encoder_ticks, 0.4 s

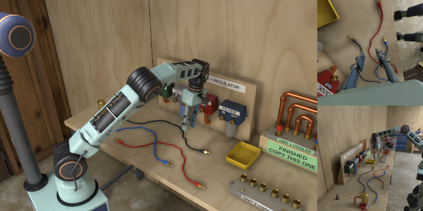R joints 19 48 39 68 -24 80 101, 597 37 182, -14 5 -99, -98 -11 14, 42. Torso joints 393. Base. Camera -163 -827 992, 48 70 -52, 81 -59 -4
2259,2591,2486,2826,1780,2961,3201,42,393,0,0,2048

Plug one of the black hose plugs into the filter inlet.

2128,2588,2401,2953,1520,2782,3242,42,393,0,0,2048
